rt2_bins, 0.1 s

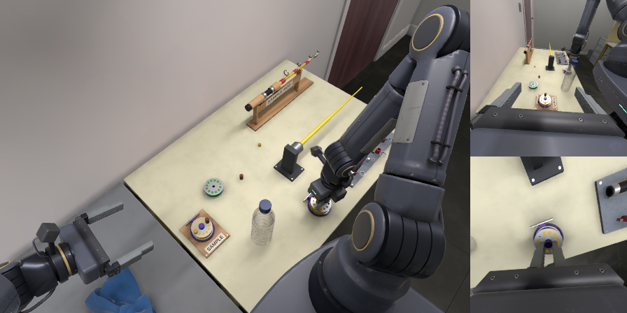R 233 -359 46, 0 0 -100, -30 -96 0, 15. L 456 86 277, -8 -93 -35, -100 8 2, 110. Base. Camera 122 108 882, 41 -40 -82, -73 -69 -2

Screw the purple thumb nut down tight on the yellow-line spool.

0 129 129 128 128 128 85 238 128 128 128 128 128 128 0 128 128 128
